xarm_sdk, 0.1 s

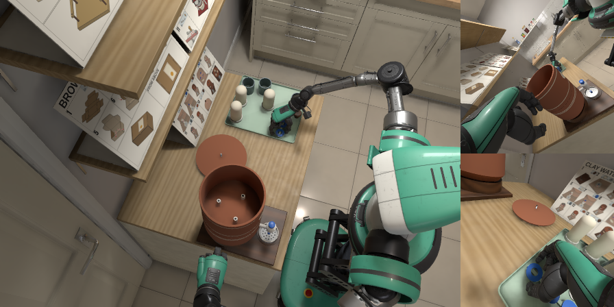R 423 -386 18, -11 25 -96, 93 38 -1, 28, tips 15 17 124, 15 76 125, 6 44 74, -10 41 66, -21 39 60. L 484 298 389, 19 -25 -95, -4 97 -26, 24, tips 15 -27 124, 23 -67 125, 6 -66 125, -10 -40 66, -22 -40 59. Base. Camera 382 484 1556, 13 -42 -90, -96 -29 0
right.set_servo_cartesian([423.2, -386.0, 18.4, -179.6, -16.1, 112.0])
right.set_gripper_position(248)
right.move_thumb(14.8, 17.0, 124.0)
right.move_index(15.4, 76.4, 125.2)
right.move_middle(6.0, 43.6, 74.4)
right.move_ring(-9.9, 40.6, 66.3)
right.move_little(-21.3, 39.0, 59.7)
left.set_servo_cartesian([484.4, 298.3, 388.7, -164.8, 10.0, -175.1])
left.set_gripper_position(214)
left.move_thumb(14.8, -27.3, 124.0)
left.move_index(23.4, -66.7, 125.2)
left.move_middle(6.2, -66.1, 125.4)
left.move_ring(-10.1, -40.1, 65.9)
left.move_little(-21.7, -39.6, 59.0)
base.move(0.0, 0.0, 0.0)

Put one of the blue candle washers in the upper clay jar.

right.set_servo_cartesian([422.9, -386.2, 18.3, -179.4, -16.1, 111.9])
right.set_gripper_position(251)
right.move_thumb(14.3, 16.6, 124.5)
right.move_index(15.2, 77.1, 125.3)
right.move_middle(6.0, 43.7, 74.7)
right.move_ring(-10.0, 40.6, 66.5)
right.move_little(-21.0, 39.3, 60.2)
left.set_servo_cartesian([484.8, 298.0, 388.4, -164.8, 10.0, -175.1])
left.set_gripper_position(211)
left.move_thumb(15.0, -28.0, 124.0)
left.move_index(23.4, -66.6, 125.2)
left.move_middle(6.1, -66.1, 125.4)
left.move_ring(-10.2, -40.2, 66.0)
left.move_little(-21.0, -39.7, 58.5)
base.move(0.0, -0.1, 0.0)
